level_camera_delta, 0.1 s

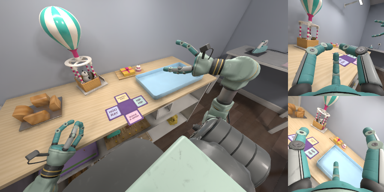R 140 194 431, -82 13 55, 56 -2 83, 142, tips 0 -82 147, 71 41 147, -71 41 147. L -295 384 218, 23 -37 90, 67 -62 -42, 22, tips 0 19 147, 16 -9 146, -17 -9 146. Base. Head -38 44. Camera 493, 1 69 72, 100 -1 0

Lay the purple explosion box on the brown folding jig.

R508499497500500501500 L506497498500500501501t500500499i500500500m500500500 B462475457
